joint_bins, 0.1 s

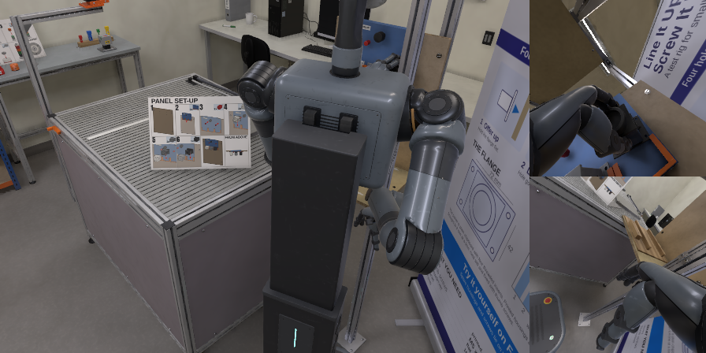R joints -59 13 -34 131 5 -41 -33, 199 -105 942, -1 -1 -100, 77 64 -1, 96, tips 17 -13 122, 29 106 123, 6 107 125, -18 107 121. L joints 16 -2 -26 91 -4 19 1, 651 -50 1339, 87 -49 -5, 3 15 -99, 46, tips 18 -14 124, 26 -76 124, 6 -76 124, -14 -43 56. Torso joints 903. Base. Camera -827 -199 1854, 75 34 -57, 42 -91 0

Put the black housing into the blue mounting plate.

128 128 128 128 128 128 128 255 128 128 128 128 128 128 128 128 128 128 128 128 125 125 128 128 142 131 120 82 128 128 128 128 128 128 128 128 128 128 128 128 128 128 128 128
